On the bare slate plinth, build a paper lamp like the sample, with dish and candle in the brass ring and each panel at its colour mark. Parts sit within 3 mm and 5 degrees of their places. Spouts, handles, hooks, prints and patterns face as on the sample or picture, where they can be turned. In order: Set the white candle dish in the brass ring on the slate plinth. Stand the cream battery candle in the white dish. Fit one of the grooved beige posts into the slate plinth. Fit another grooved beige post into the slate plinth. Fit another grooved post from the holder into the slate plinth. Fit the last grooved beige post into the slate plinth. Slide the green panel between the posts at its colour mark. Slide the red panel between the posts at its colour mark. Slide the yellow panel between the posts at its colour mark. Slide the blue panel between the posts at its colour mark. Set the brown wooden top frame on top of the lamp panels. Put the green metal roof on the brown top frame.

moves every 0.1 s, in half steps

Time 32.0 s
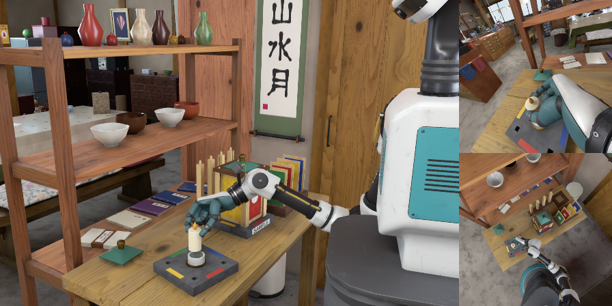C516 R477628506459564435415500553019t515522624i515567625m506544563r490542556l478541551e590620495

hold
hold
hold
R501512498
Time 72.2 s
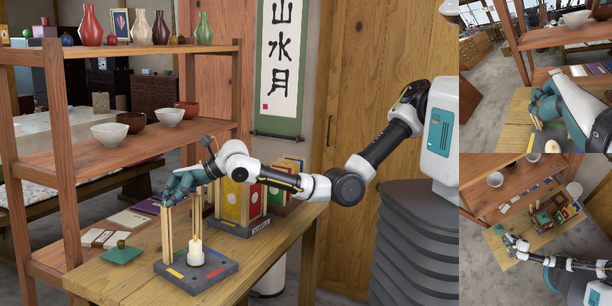C516 R459608506448570451430498571000t518536624i517553625m507543569r490540561l479540555e578598513

R502542496501500494500m500500497r500500497l500500498
hold
Rm500500497r500501497l500501498
hold
Rm500500497l500501498
hold
R500540496m500501498r499501499l500501499
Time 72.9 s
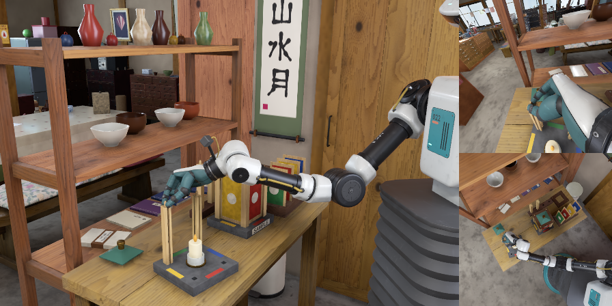C516 R459608506448570451430498571000t518535624i516553625m507544564r490541557l478541552e578599514

R500530496
R501518494
R501506494r500502499
R501498494
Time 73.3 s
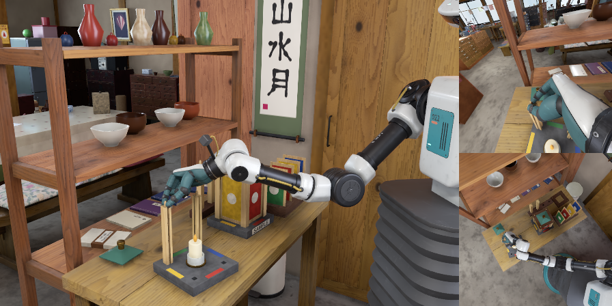C516 R459608506449571451430499571000t517536624i516553625m507545563r490542556l478542551e577598513

R500496496
R502496496
hold
hold
Rt500509498i502491497
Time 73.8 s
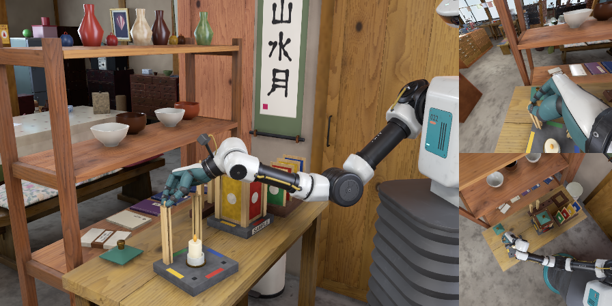C516 R459607506450572451430500571000t517536624i516554626m507545563r490543556l478542551e577598513

Rt500505499i501494498
Rm500500501r500499501l501499501
Rm500500502r500499502
hold
R504498497
R505498498
hold
R504498497t500506498i501493498m500500501r500500501l500500501
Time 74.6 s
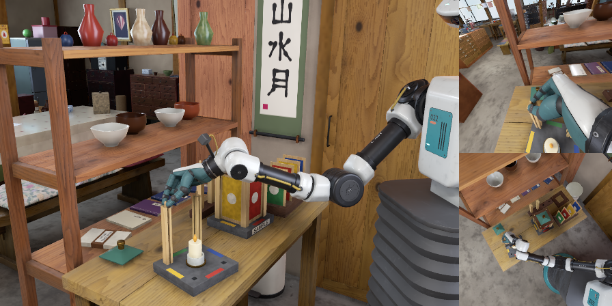C516 R459607506450572451430500571000t517536625i516554626m507545565r490542558l479541552e577598513

Rt500507498i501491497
Rt500506498i501493498
Rt500508498i501492497m500500499r500500499l500500499
Rt501509497i502491496l500501499
Rt501510497i502489496m500500498r500501498l500501498
Rt501512496i502488495
Rt500507497i501492497m500500498
Rt500506498i501493498m500500499
R504496497t500502499i500498499m500500501
Rt500499500i500501500m500500501
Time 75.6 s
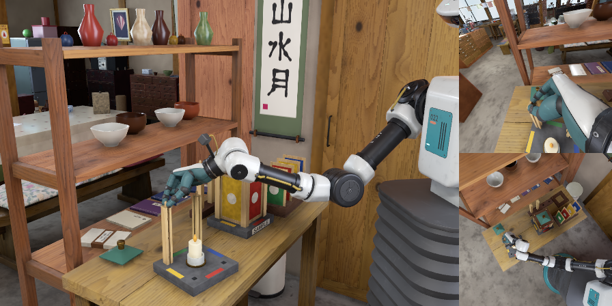C516 R459607506450572451430500571000t517535624i516554626m507545564r490543557l478542551e577598513

R503494499t500497500i500504500
R503490499t501495500i500505500
R502474501t500483500i499520499m500501503r500498503l500499504
R504456506t499476500i499524500m500499507r500499503l500499503
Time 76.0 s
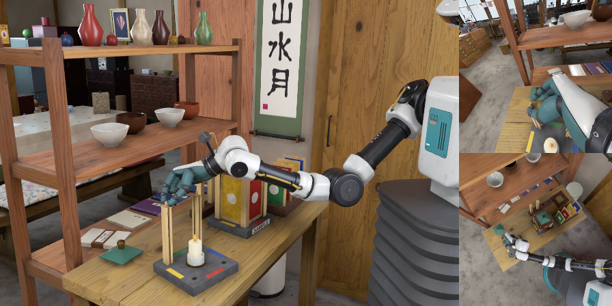C516 R459605506450572451430500571015t517525624i516565625m507545566r490542558l478541553e577598513

R513444533499502502500t498481500i499522500m500500505r500498507l501498506
R526446566t499490500m499499505l500499503
R536458592499504502500t499498500m499499504r500499505l500500503
R538468602499504502500l500500502
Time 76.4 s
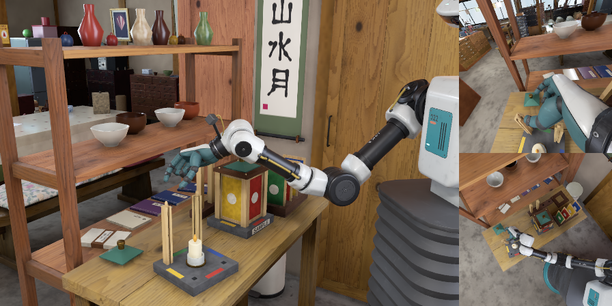C516 R463597517449571452431499572037t515511624i515582625m506544572r490540564l478540557e577599519

R538476607497506501500r500500502
R538480607m500500501
R540484607500504500500l501500501
R540486607500502500500
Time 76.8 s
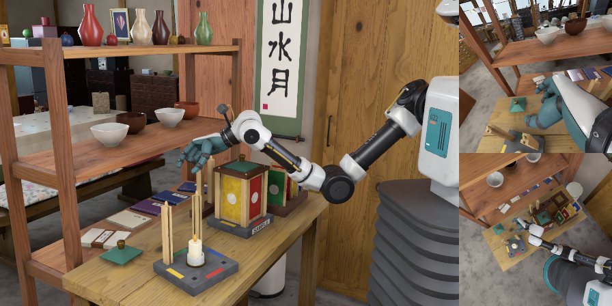C516 R471593541447570453433500575036t515511624i515582625m506543574r490540566l479540559e580604536

R536488610l501499501
R536492610499498502500
R534496611499496502500
R534502611500494500500
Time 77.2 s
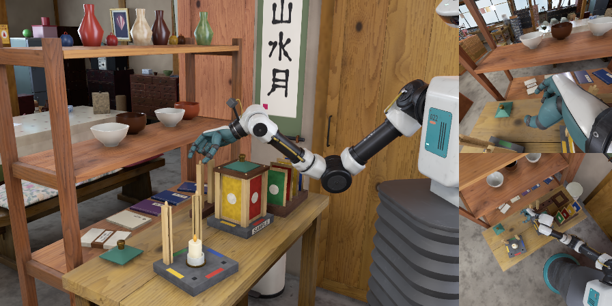C516 R477592563447570451432500574036t515511624i515582625m506543574r490540566l479539560e586605560

R532506610500492500500
R530508609500490500500
R528512609500488500500
R527516610500486500500
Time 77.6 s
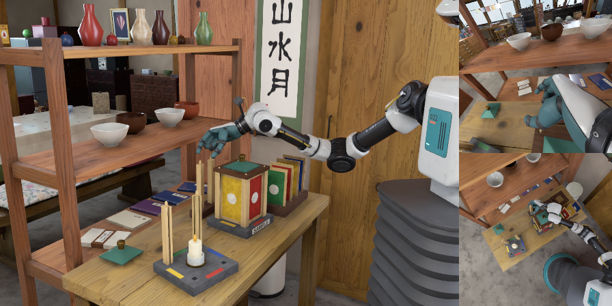C516 R482595585451570448427500569036t515511624i515582625m506543574r490540566l479539560e598596586

R525520610500484500500
R525522611501482498500
R524524609503482499500
R522524603502482501500
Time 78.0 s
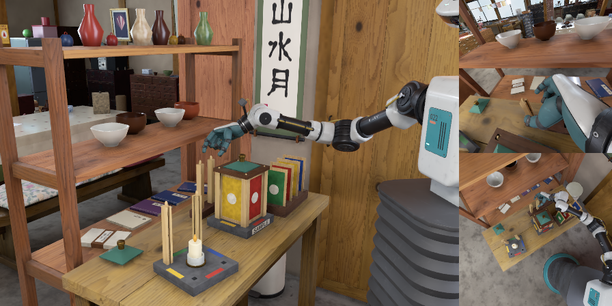C516 R487600607458570443419500559036t515511624i515582625m506543574r490540566l479539560e606583601

R518520588500484500500
R513514566500488500500
R510508540501492498500
R509504524
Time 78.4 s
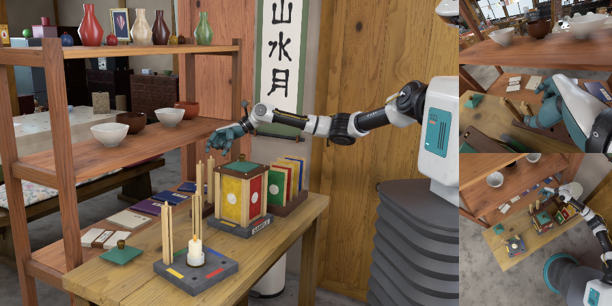C516 R489604620463570440415500553036t515511624i515582625m506543574r490540566l479539560e603577603

R505500509502498501500
R504498500
hold
hold
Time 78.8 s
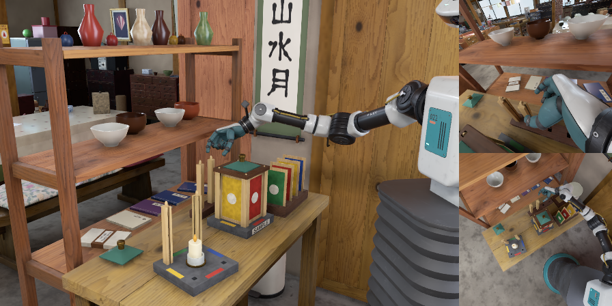C516 R490604620463570440415500552036t515511624i515582625m506543574r490540566l479539560e603577604

hold
R495510487501500498500t500505500i500495500
R488524474
R481534465i500495500
R481532466500498500500t500504500i500495500
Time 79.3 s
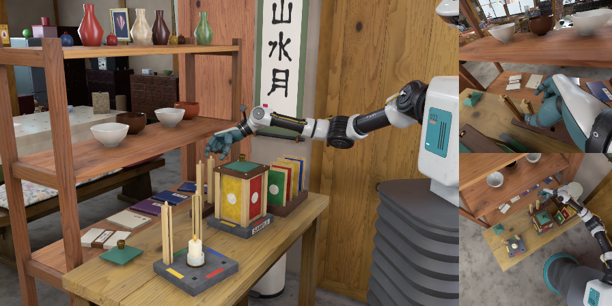C516 R487608617463571440415500552030t515516624i515578625m506543574r490540566l479539560e601580601

R486526473t500504500i500495500
R493516481500500500500i500495500
Rt500504500i500495500
R503498495t500504500i500495500
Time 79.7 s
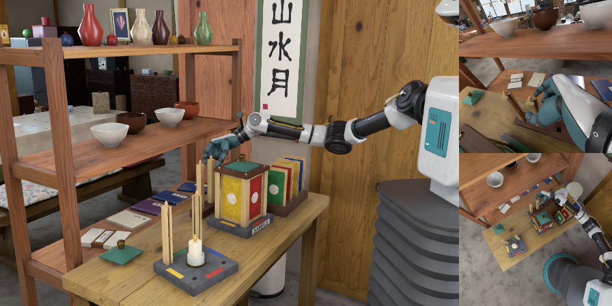C516 R485613613464571439414501552024t515519625i515573625m506543574r490540566l479539560e599584597

Rt500504500i500495500
Rt500505500i500495500
Rt500505500i500495500
Rt500505500i500495500
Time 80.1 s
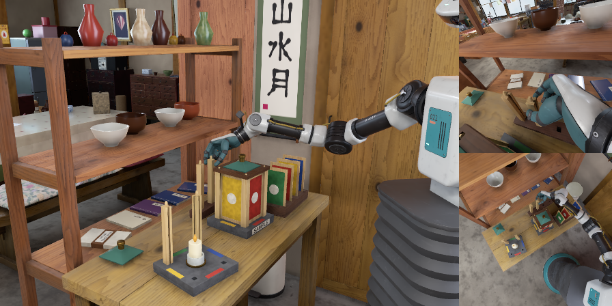C516 R485613613464571440415500552015t515525625i516567626m506543574r490540566l479539560e599584597

Rt500505500i500495500
Rt500505500i500495500
Rt500505500i500494500
Rt500505500i500494500
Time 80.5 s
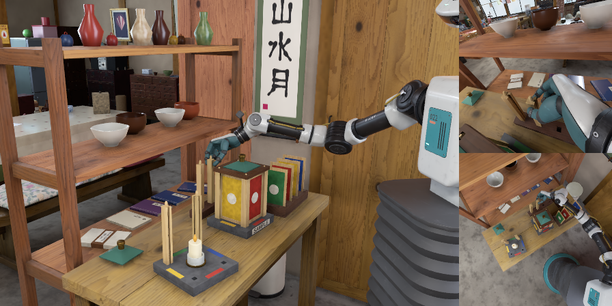C516 R485613613464571440415500552008t515530625i516562626m506543574r490540566l479539560e599584597

Rt500504498i500495498
Rt501511496i502489496m500500498r500500498l500501498
Rt502517494i503484493m500500497r500500497l500500497
Rt502518494l501500497
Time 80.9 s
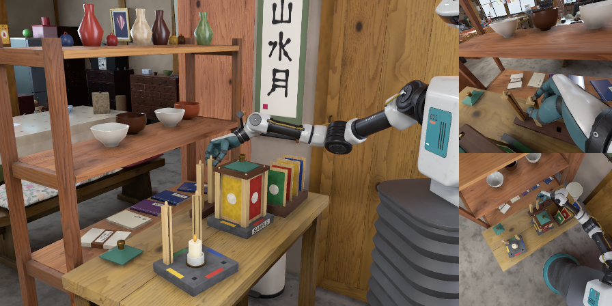C516 R485613613464571440415500552006t515530624i516560625m506543573r490540564l479539558e599584597

Ri502484494m500500497r500500497l501500497
Rm500500497r500500497
Rm500500497l500500498
Ri503484494m500500497r500500497l500500498
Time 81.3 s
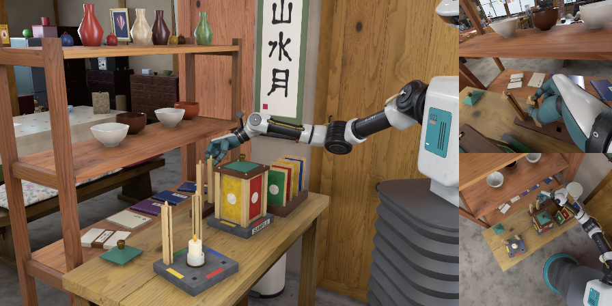C516 R485613613464571440415500552006t515531624i516560625m506544569r490540561l479539555e599584597

R502492496
R504474497m500500497r500500497l500501498
R504448497
R504418497m500500497r499501498l500501498
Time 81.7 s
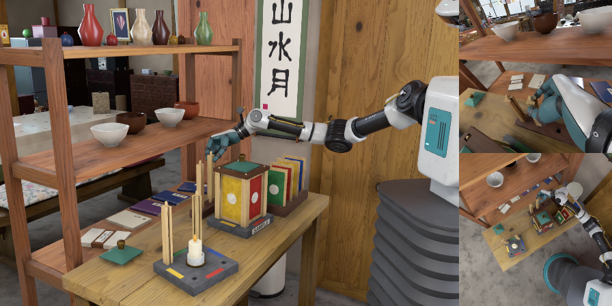C516 R485607613464571440415500552006t515531624i516560625m506544566r491540558l479540553e599582598

R502396490500496500500
R501382483503492499500
R501380474504488497500m500501498r500501499l500501499
R502382463505484498500
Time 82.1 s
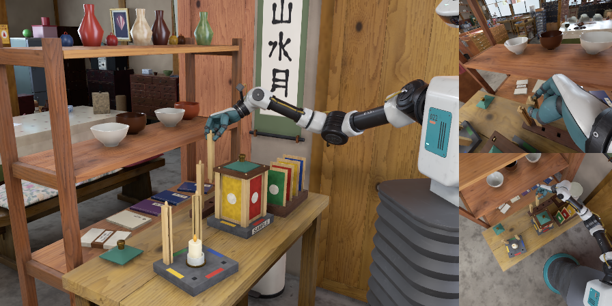C516 R485585610468572439412501547006t515531624i516560625m506544563r490541557l478541551e597576601

R502386454506482496500
R500388445508476497500r500502499
R500394436509472495500
R499404427508468497500
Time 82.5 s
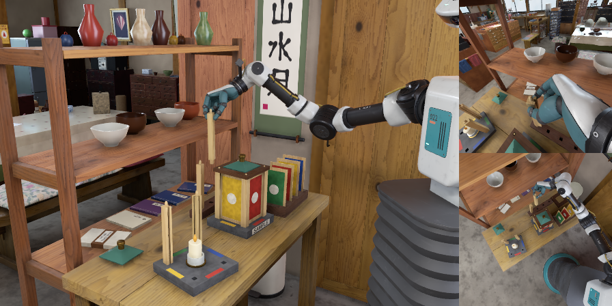C516 R485565599479576439405500532006t515531624i516560625m506545563r490543556l478541551e586570596

R503414415508466497500
R505434405507462499500
R507452397505460498500
R509476392503460499500
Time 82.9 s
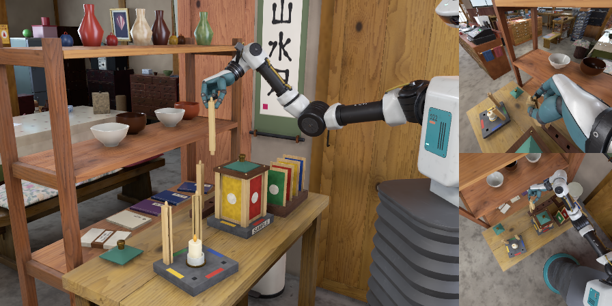C516 R486554581496579439400501507006t515531624i516560625m506545563r490543556l478541551e574565587

R510494385500460500500
R513512384497460501500
R512524386496460500500
R513534389494462499500
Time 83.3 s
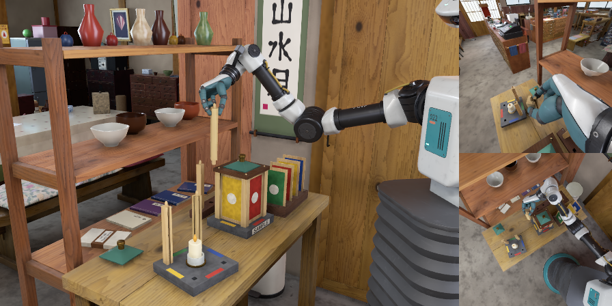C516 R489557559512578439402500480006t515531624i516560625m506545563r490543556l478541551e569568578

R513542389495464497500
R513546389495466497500
R512548391495466497500
R511546392494466499500
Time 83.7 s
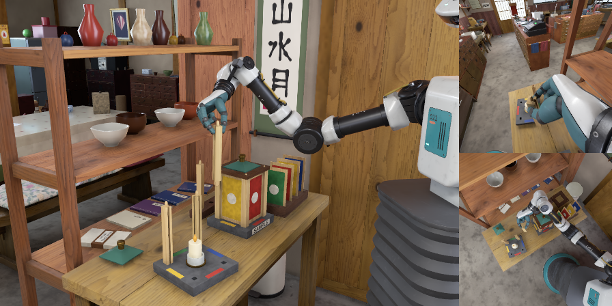C516 R491565540526576440408501461006t515531624i516560625m506545563r490543556l478541551e566575568

R513548393495464497500
R513552393495466497500
R514558396495468497500
R512568406495470497500
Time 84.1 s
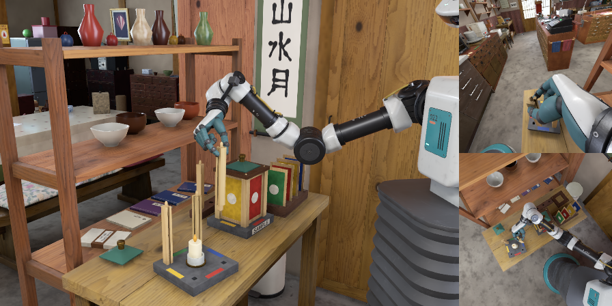C516 R494578518542573446421500438006t515531624i516560625m506545563r490543556l478541551e563580554

R510580418497474496500
R508592437497480496500
R507598452498486499500
R506588474
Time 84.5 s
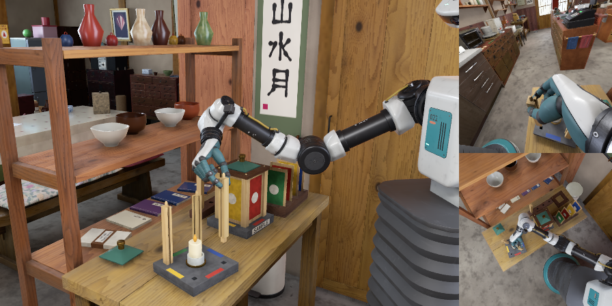C516 R496596506551571451430500428006t515531624i516560625m506545563r490543556l478541551e564584544

R504570486500496500500
R504548495
R504526497
R503510499
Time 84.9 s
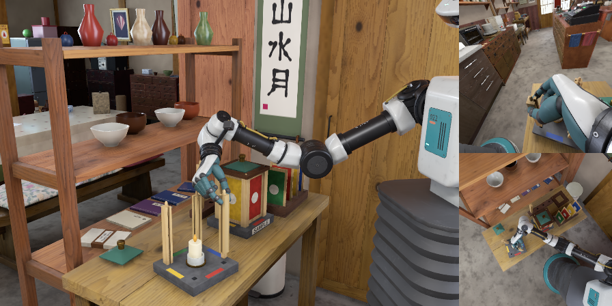C516 R496605505552570451431500428006t515531624i516560625m506545563r490543556l478541551e565587542

hold
hold
hold
hold
R504506500501508503500
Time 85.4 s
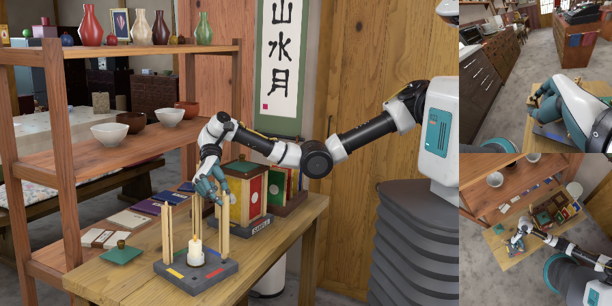C516 R496606505551570451431500428006t515531624i516560625m506545563r490543556l478541551e565587542

R504512500503512504500
R506512501503510504500t503516495
hold
hold
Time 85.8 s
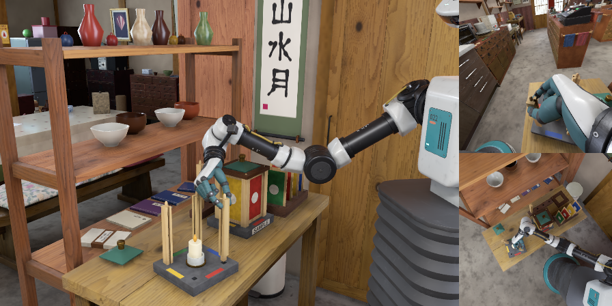C516 R496608506547572449427500432006t516531624i516560625m506545563r490543556l478541551e568591543

hold
hold
R504498495
R507498494
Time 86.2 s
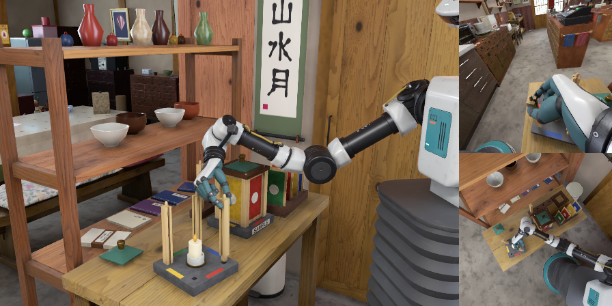C516 R496608505547572449427500432006t516531624i516560625m506545563r490543556l478541551e568591543

hold
R504500497
R502506496
R501510498
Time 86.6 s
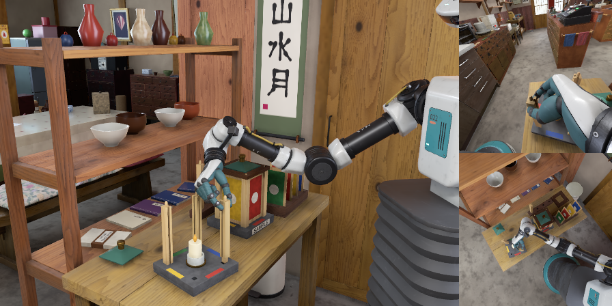C516 R497609505547572449427500432006t517531624i516560625m506545563r490543556l478541551e569592543

R503508499
hold
hold
Rt499517495
hold
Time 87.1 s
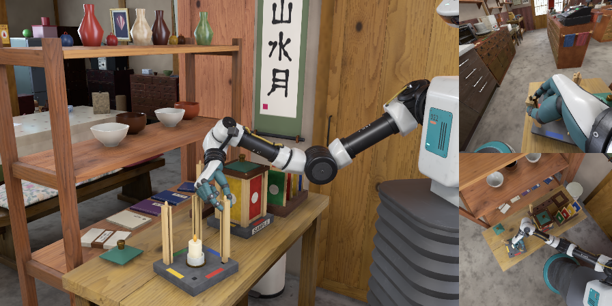C516 R497609505547572449427499432006t518531624i516560625m506545563r490543556l478541551e569592543

hold
R505498498
R505494498
R504490497
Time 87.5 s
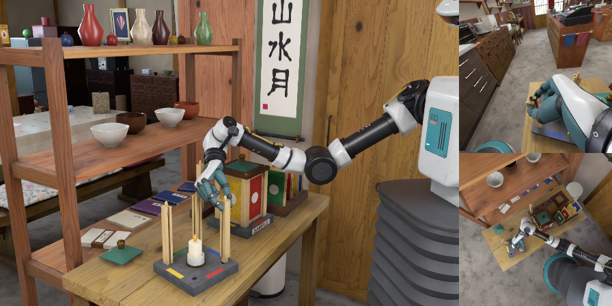C516 R497609505547572449427500432006t516531624i516560625m506545563r490543556l478541551e569592543

R503490499
R503490499
hold
hold
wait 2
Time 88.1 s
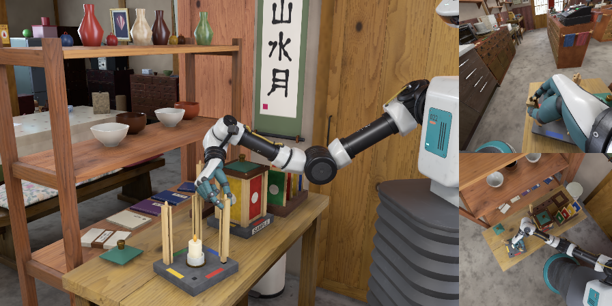C516 R497608505547572449427500432006t515531624i516560625m506545563r490543556l478541551e569592543

R503496499
R504496502
R504498502
R504500500
R503506499
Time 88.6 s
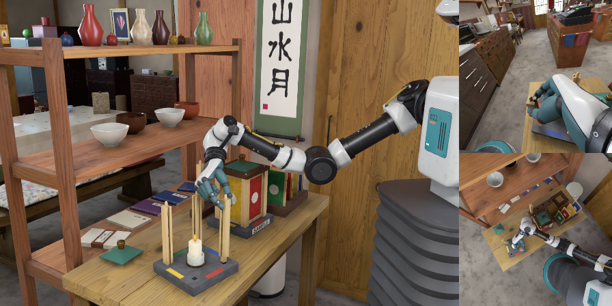C516 R497608506547572449427500432006t515531624i516560625m506545563r490543556l478541551e569592543

R503510499
R503508499
R504502497
hold
hold
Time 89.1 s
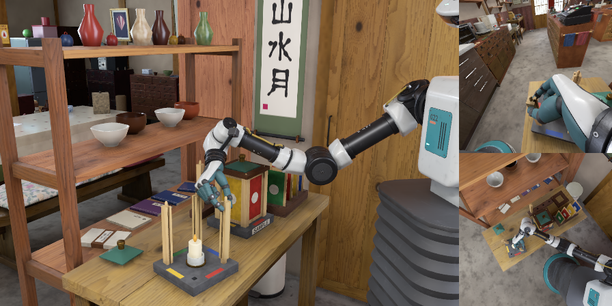C516 R497610506547572449427500432006t516531624i516560625m506545563r490543556l478541551e569592543

hold
R501500498t501509498i501492498
R501502498t499500500i500499500
R503500499t500498500i500502500
R504496497t500496500i500504500
